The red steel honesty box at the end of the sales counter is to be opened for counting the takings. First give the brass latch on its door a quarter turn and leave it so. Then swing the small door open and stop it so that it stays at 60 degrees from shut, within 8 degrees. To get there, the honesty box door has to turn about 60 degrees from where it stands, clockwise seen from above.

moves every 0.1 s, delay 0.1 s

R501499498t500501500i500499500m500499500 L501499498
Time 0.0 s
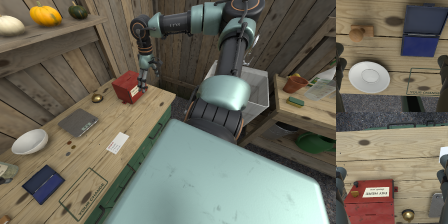C550 R475590376500600500453500412126t500425646i512574647m488574647e552522354 L338623250500600500547500588126t500575645i512426647m488426647e405590214

R500501502498501501500t500509500i500491500m500491500
R498503508495503503500t500512500i500488500m500488500
R494508516492506506500t500511500i500489500m500489500
R491512523490509509500t500508499i500490499m500490499
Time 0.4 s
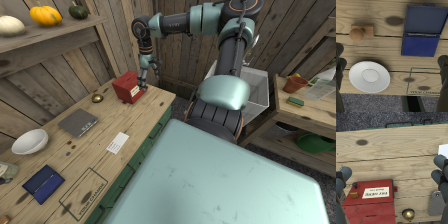C550 R474591378497600495450494413111t500435646i512563647m488563647e551522355 L339623250500600500547500588126t500575645i512426647m488426647e405590214

R491515526490510511500t500506500i500489500m500489500
R492515526491510513500t500506500i500489500m500489500
R493514524491510515500t500506500i500488500m500488500
R495512521492510515500t500507500i500489500m500489500
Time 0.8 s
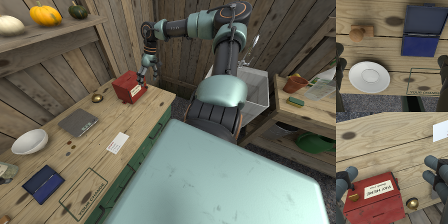C550 R469598389479596482441473424090t500443646i512551647m488551647e549526357 L339623250500600500547500588126t500575645i512426647m488426647e405590214

R496511519493510515500t500508500i500489500m500489500
R497511517493509515500t500508500i500488500m500488500
R498511516493509516500t500509500i500488500m500488500
R498510515493509516500t500509500i500488500m500488500
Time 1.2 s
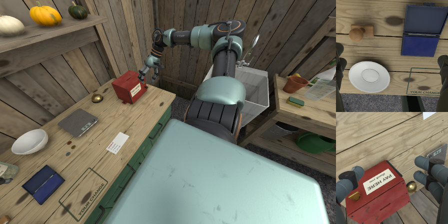C550 R467603398457587476440452436068t500452646i512537647m488537647e551536359 L339623250500600500547500588126t500575645i512426647m488426647e405590214

R498510514493509516500t500509500i500488500m500488500
R500510513494508516500t500511500i500494500m500494500
R500510512495509517500t500512500i500494500m500494500e508536499
R499509510495509516500t500512500i500496500m500496500e507533498
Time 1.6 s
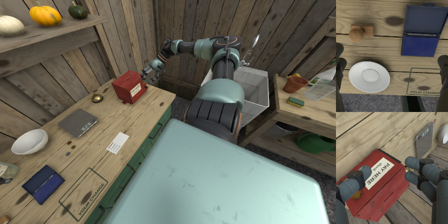C550 R465607405435571474446433449044t500464646i512526647m488526647e554547360 L339623250500600500547500588126t500575645i512426647m488426647e405590214

R499509510495509516500t500502500i500498500m500498500e506523496
R500511510495510516500t500510497i500491497m500491497
R500511510495511516500t500505500i500499500m500499500
R500511509496511515500t500508498i500495499m500495499
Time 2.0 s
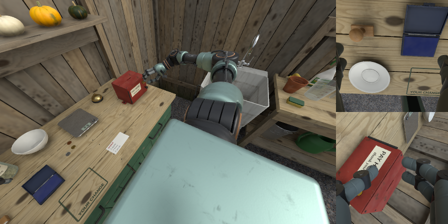C550 R464612410417552480458418461028t500474645i512519646m488519646e556559358 L338623250500600500547500588126t500575645i512426647m488426647e405590214

R500512510496512515500t500513496i500491498m500491498
R500512509496512515500t500500501i500503501m500503501
R500512509496513514500i500505501m500505501
R500513510496514514500
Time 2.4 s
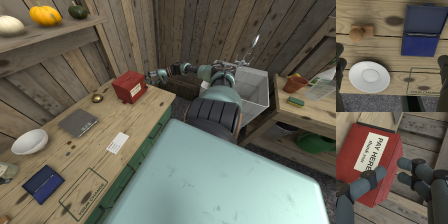C550 R463617415406532492471408473018t500482644i512517646m488517646e558571356 L338623250500600500547500588126t500575645i512426647m488426647e405590214

R500514510496514512500
R500515509496515511500t500499500
R501515509496516510500
R502515509496516510500
